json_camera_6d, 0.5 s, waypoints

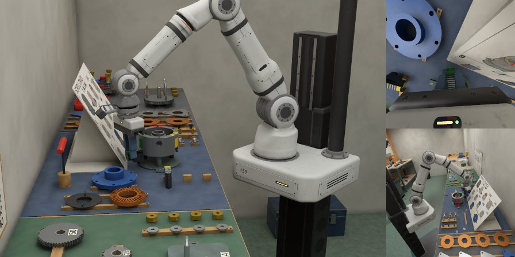R -192 77 1650, 3 95 32, -59 -24 77, 18. Base. Camera 611, 1 -96 -29
{"arm": {"position": [-0.192, 0.077, 1.650], "rotation": [-0.810, 0.210, -0.548, -0.586, -0.240, 0.774], "gripper": 0.018}, "base": [0.000, 0.000, 0.000]}

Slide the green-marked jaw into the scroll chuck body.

{"arm": {"position": [-0.175, 0.074, 1.662], "rotation": [-0.810, 0.212, -0.547, -0.586, -0.240, 0.774], "gripper": 0.000}, "base": [0.000, 0.000, 0.000]}
